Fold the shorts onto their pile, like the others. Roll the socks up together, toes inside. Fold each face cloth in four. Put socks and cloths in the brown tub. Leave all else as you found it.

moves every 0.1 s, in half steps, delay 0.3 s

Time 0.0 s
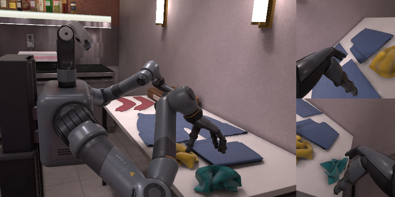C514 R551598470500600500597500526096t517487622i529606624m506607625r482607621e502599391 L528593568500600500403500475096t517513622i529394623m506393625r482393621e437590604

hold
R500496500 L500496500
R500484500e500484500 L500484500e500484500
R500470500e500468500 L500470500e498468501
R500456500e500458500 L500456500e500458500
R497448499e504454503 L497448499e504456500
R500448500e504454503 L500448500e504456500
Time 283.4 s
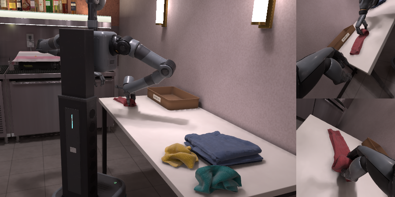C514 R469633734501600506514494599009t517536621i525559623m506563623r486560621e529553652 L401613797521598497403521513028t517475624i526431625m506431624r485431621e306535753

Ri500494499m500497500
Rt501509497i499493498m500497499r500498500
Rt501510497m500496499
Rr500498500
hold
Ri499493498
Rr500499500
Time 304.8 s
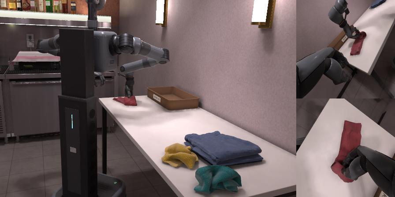C514 R467624745516572432486570570002t517538622i524556624m506556625r487551621e524540705 L401613796521598497403521513028t517475624i526431625m506431624r485431621e306535753

R503496465530514505500
R499498467530514503500
R497502468530514501500
R496504466531514500500
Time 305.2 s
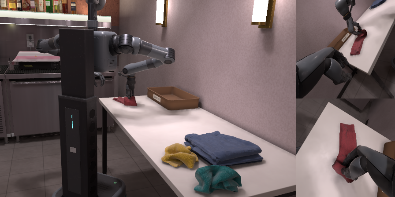C514 R468623739506586449493551586001t517539622i524556624m506556625r487551621e532538689 L401613796521598497403521513028t517475624i526431625m506431624r485431621e306535753

R495508467531514500500
R493510468530514498500e498518443
R494512470532514497500
R494512474532514497500
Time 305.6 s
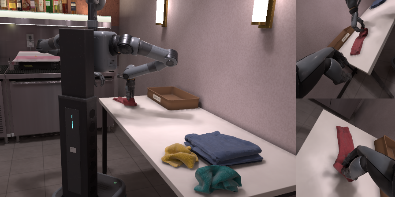C514 R467624732501595470502530595001t517539622i524556624m506556625r487551621e535540674 L401613797521598497403521513028t517475624i526431625m506431624r485431621e306535753

R495514476532512497500
R495518478532510497500
R495524480534506496500
R494528483535506494500
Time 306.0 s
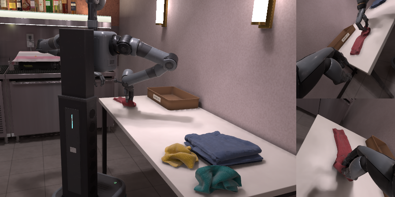C514 R465626727500600490512510599001t517539622i524556624m506556625r487551621e534544661 L401613797521598497403521513028t517475624i526431625m506431624r485431621e306535753

R495528485532506493500
R497518490521502496500t501510497
R499506498
hold
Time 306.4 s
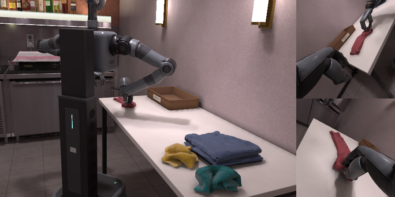C514 R464632723504598518518482597001t517539622i524556624m506556625r487551621e530551652 L401613796521598497403521513028t517475624i526431625m506431624r485431621e306535753

hold
R502494504486500503500e507490514
R503486505473500505500
R501484506468500507500
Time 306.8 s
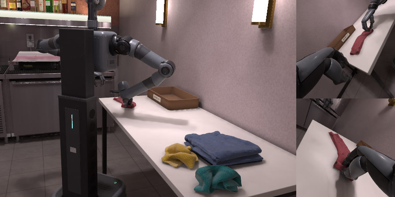C514 R464633723505597524518476595000t517539622i524556624m506556625r487551621e529554650 L401613797521598497403521513028t517475624i526431625m506431624r485431621e306535753

R502484508468500507500
R502484508468500507500i499493498
R501486506467500505500
R501486506469500505500
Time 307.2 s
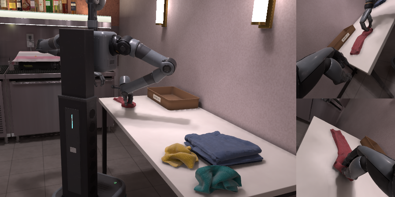C514 R464631723502600508519492598000t517539622i524556624m506556625r487551621e531550653 L401613796521598497403521513028t517475624i526431625m506431624r485431621e306535753

R502486508470500506500t501511496i499493498m500495498e508482543
R501486511468500507500r500499500e509478549
R502488513467498505500
R502488513467498505500i499493497
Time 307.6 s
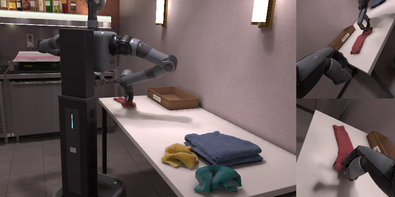C514 R464628724497598481519519596000t517539622i524556624m506556624r487551621e533547660 L401613796521598497403521513028t517475624i526431625m506431624r485431621e306535753

R503488514467498505500m500495498
R504486516467498505500
R505488518467498505500t502512496
R505490518470498506500
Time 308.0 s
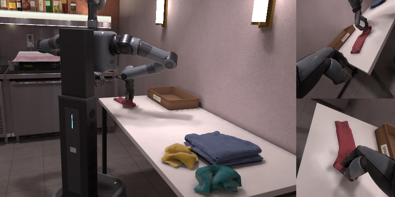C514 R465625726493591458516542589000t517539622i524555624m506555624r487551621e534543671 L401613797521598497403521513028t517475624i526431625m506431624r485431621e306535753

R503492519470498506500
R502494517467498505500
R502494517467498505500
R503496519469498505500
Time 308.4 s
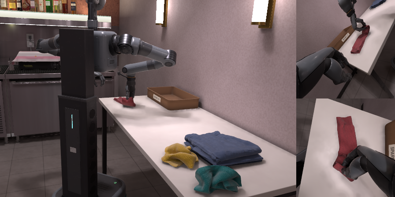C514 R466622729490578438512563577000t517539622i524555624m506555624r487550621e534541681 L401613797521598497403521513028t517475624i526431625m506431624r485431621e306535753

R503498519469498505500
R503498519469498505500
R503498519468496503500
R503498519468496503500e470508551
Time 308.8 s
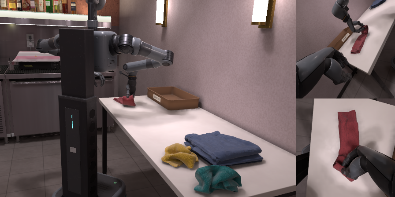C514 R466621733488560421509580559000t517539622i524555624m506555624r487550621e530542692 L401613797521598497403521513028t517475624i526431625m506431624r485431621e306535753

R503500519469498505500e469508549
R503502519469498505500
R504502516470496504500
R504500512483496502500
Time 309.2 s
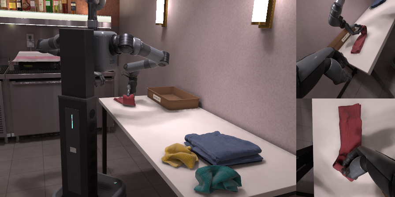C514 R467619736489541410506591541000t517539622i524555624m506555624r487550621e524544703 L401613796521598497403521513028t517475624i526431625m506431624r485431621e306535753

hold
R499500498500500500500
R499500498
hold
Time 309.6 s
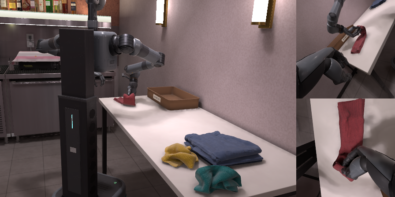C514 R467619739490522403502598522000t517539622i524555624m506555624r487550621e518547711 L401614797521598497403521513028t517475624i526431625m506431624r485431621e306535753

hold
hold
R500508504
R502514508498498501500
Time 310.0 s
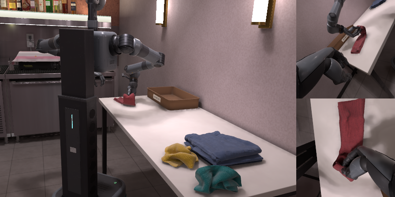C514 R467619739490522403502598522000t517539622i524555624m506555624r487550621e517547711 L401613796521598497403521513028t517475624i526431625m506431624r485431621e306535753

R502514513498494501500
R501512515497494499500
R500510518500492500500
R500508518500492500500
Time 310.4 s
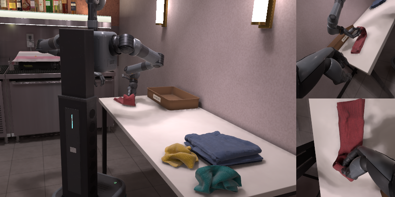C514 R467621740491521403502598521000t517539622i524555624m506555624r487550621e516548712 L401613796521598497403521513028t517475624i526431625m506431624r485431621e306535753

R500506518502492499500i499493498
R500508518504490500500
R498508519506490499500
R496508515504492500500m500495498r500499500
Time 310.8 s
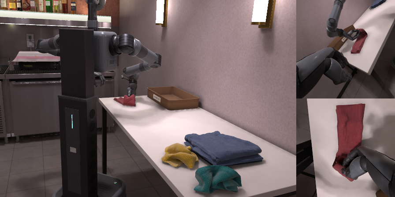C514 R468623744496521402501598521000t517539622i524555624m506555624r487550621e512549715 L401613797521598497403521513028t517475624i526431625m506431624r485431621e306535753

R497504508503494501500
R499502503i499493497
hold
hold
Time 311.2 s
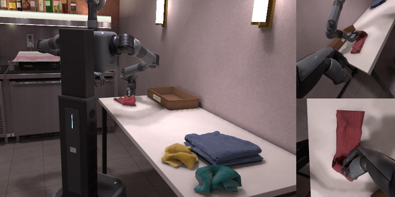C514 R467625748503524403499597524000t517539622i524555624m506554624r487550621e508550718 L401613797521598497403521513028t517475624i526431625m506431624r485431621e306535753

R500504504504498500500
R497508508509494500500
R496508509513492500500
R497506508514492502500
R500506504516494501500
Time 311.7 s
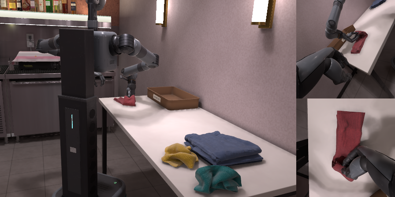C514 R467625748504525403499597525000t517539622i524555624m506554624r487550621e508550719 L401613797521598497403521513028t517475624i526431625m506431624r485431621e306535753

R500504504516494501500
R498502505520496504500t501509497i500495498m500497498r500502500
R499498503524498504500t501501500i500501500m500502500r499507501
R498496501526500503500t500496501i500504500m500504500r499508500
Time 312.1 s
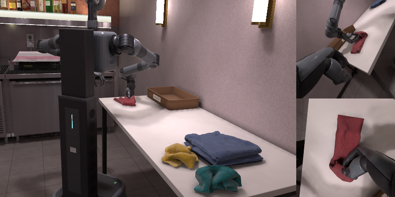C514 R467627750509534406497594534000t517539622i524555624m506554624r487550621e509549718 L401613797521598497403521513028t517475624i526431625m506431624r485431621e306535753

R501496502526500503500t500495501i500504500m500505500r499508500
R501496502526500503500t500493501i500505500m500506500r499506500
R501498502529500504500m500503500
R500498500531500504500m500503500r500504500
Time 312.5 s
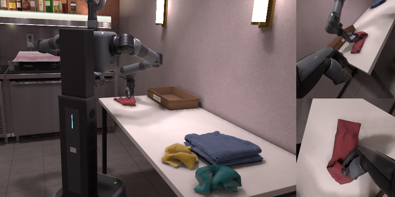C514 R467628751511549413494587549001t517539623i524556624m506556624r487553621e515547713 L401614797521598497403521513028t517475624i526431625m506431624r485431621e306535753

R499498498531500504500t500498500i500503500m500502500r500503500e532486461
R499496498531500504500t500498500r500503500
R499498498531502504500t500497500i500503500m500502500r500503500
R501500497533502503500m500502500
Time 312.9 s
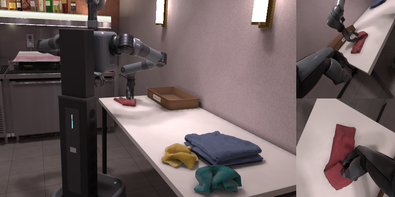C514 R467628753509569428492573568013t517532624i525561624m506561624r486561621e522546706 L401614797521598497403521513028t517475624i526431625m506431624r485431621e306535753

R502500499533500503500t500497500i500502500m500503500r500503500
R501500497531500504500i500502500
R499500498531500504500t500497500i500503500m500503500r500503500
R500502500533500503500t500497500i500503500m500503500r500503500
